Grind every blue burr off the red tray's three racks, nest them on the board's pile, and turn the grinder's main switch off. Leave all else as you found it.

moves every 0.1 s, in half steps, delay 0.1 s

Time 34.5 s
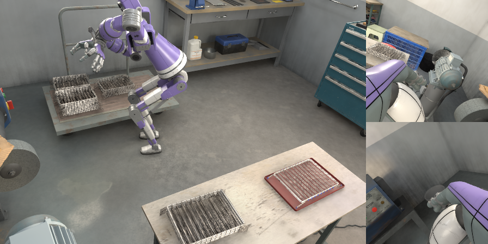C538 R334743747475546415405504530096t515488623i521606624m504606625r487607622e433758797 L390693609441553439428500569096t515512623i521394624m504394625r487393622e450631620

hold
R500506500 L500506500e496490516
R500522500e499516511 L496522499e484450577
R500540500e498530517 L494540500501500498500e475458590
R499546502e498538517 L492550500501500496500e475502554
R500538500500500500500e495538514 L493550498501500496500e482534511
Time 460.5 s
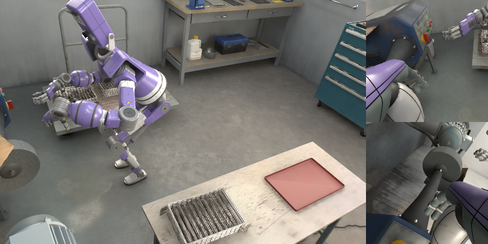C538 R302764619410517459542504409063t515508625i521586626m504586626r487586622e389764708 L371741532510597524591500459087t515504625i521402626m504402625r488402622e458710515

hold
hold
hold
hold
hold
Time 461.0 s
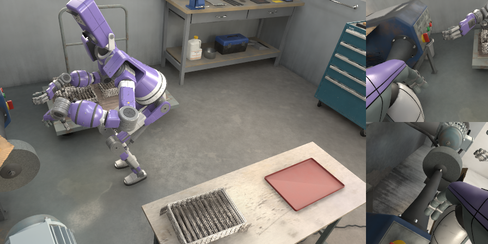C538 R302764619410517459542504409063t515508625i521586626m504586626r487586622e389764708 L371741532510597524591500459087t515504625i521402626m504402625r488402622e458710515

hold
hold
hold
hold
hold
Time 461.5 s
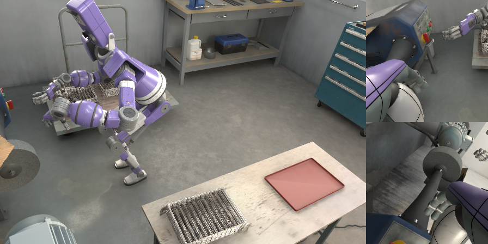C538 R302764619410517459542504409063t515508625i521586626m504586626r487586622e389764708 L371741532510597524591500459087t515504625i521402626m504402625r488402622e458710515

hold
hold
hold
hold
hold
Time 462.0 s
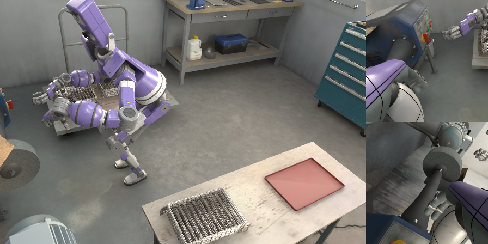C538 R302764619410517459542504409063t515508625i521586626m504586626r487586622e389764708 L371741532510597524591500459087t515504625i521402626m504402625r488402622e458710515

hold
hold
hold
hold
hold
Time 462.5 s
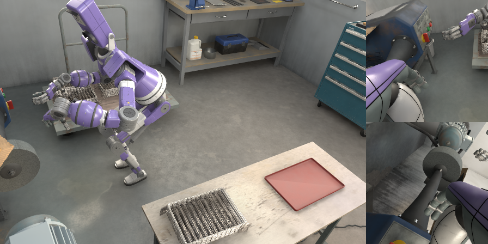C538 R302764619410517459542504409063t515508625i521586626m504586626r487586622e389764708 L371741532510597524591500459087t515504625i521402626m504402625r488402622e458710515

hold
hold
hold
hold
hold
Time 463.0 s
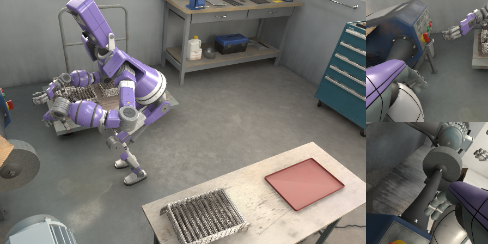C538 R302764619410517459542504409063t515508625i521586626m504586626r487586622e389764708 L371741532510597524591500459087t515504625i521402626m504402625r488402622e458710515

hold
hold
hold
hold
hold
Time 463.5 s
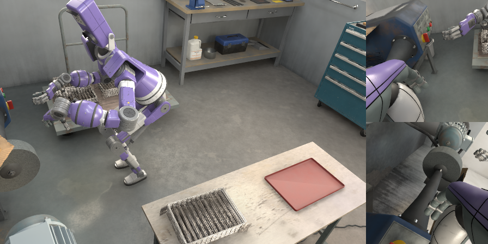C538 R302764619410517459542504409063t515508625i521586626m504586626r487586622e389764708 L371741532510597524591500459087t515504625i521402626m504402625r488402622e458710515

hold
hold
hold
hold
hold
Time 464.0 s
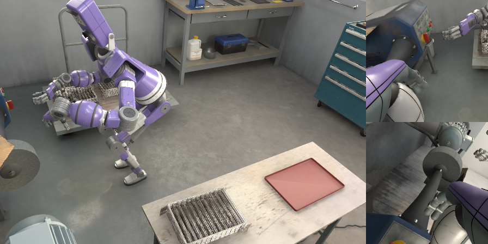C538 R302764619410517459542504409063t515508625i521586626m504586626r487586622e389764708 L371741532510597524591500459087t515504625i521402626m504402625r488402622e458710515

hold
hold
hold
hold
hold
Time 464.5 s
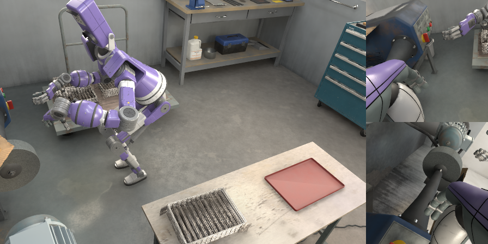C538 R302764619410517459542504409063t515508625i521586626m504586626r487586622e389764708 L371741532510597524591500459087t515504625i521402626m504402625r488402622e458710515

hold
hold
hold
hold
hold
